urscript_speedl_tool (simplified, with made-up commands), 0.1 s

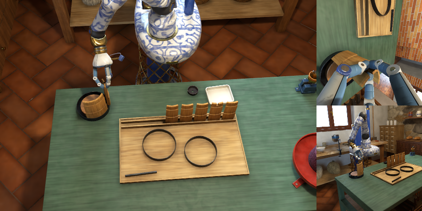R -240 1266 931, 14 70 -70, -46 -58 -67, 2, tips 0 -6 146, 5 3 146, -13 7 146. Base. Camera 1442, 0 84 54, 100 0 0

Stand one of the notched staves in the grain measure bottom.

speedl(in_tool([-0.015, -0.004, 0.005, 0.00, 0.00, 0.00]), a=5)
rq_move(240)
set_thumb([0.000, 0.000, 0.000])
set_index([0.000, 0.000, 0.000])
set_middle([0.000, 0.000, 0.000])
set_base([0.000, 0.000, 0.00])
